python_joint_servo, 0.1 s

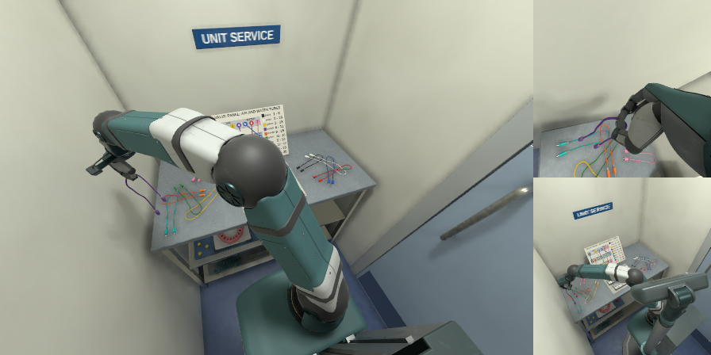R joints -42 23 79 40 0, 525 436 321, 0 0 -100, 74 67 0, 0, tips 18 38 107, 20 51 108, 6 45 63. Torso joints 639. Base. Head -19 47. Camera 16 148 740, 65 -22 -73, -32 -95 0
arm.servo_j([-0.730, 0.408, 1.380, 0.705, -0.002])
arm.gripper.move(0.000)
arm.move_thumb(0.018, 0.038, 0.107)
arm.move_index(0.020, 0.051, 0.108)
arm.move_middle(0.006, 0.045, 0.063)
torso.move(0.639)
base.move(0.000, 0.000, 0.000)
head.move(-0.327, 0.820)

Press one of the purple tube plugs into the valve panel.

arm.servo_j([-0.729, 0.408, 1.380, 0.705, -0.002])
arm.move_thumb(0.019, 0.044, 0.103)
arm.move_index(0.020, 0.044, 0.104)
